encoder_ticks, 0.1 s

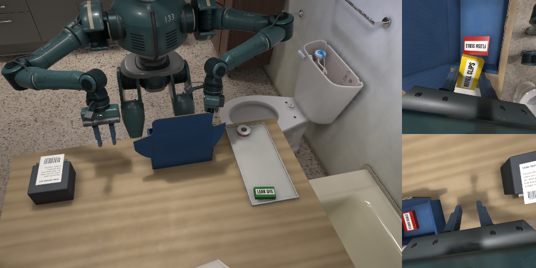R joints 78 52 -70 114 -110 92 60, 485 -218 143, 35 0 -94, -2 -100 0, 34. L joints 107 46 -109 120 -101 64 -27, 454 135 117, 34 -16 -93, -91 21 -37, 44. Torso joints 354. Base. Camera 1167 -98 924, -63 19 -75, 24 97 4
2936,2643,1253,3350,793,3098,2727,34,3261,2576,806,3414,901,2773,1739,44,354,0,0,2048

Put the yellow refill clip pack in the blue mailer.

2936,2643,1253,3350,794,3098,2726,34,3266,2451,828,3386,913,2790,1860,39,353,0,0,2048
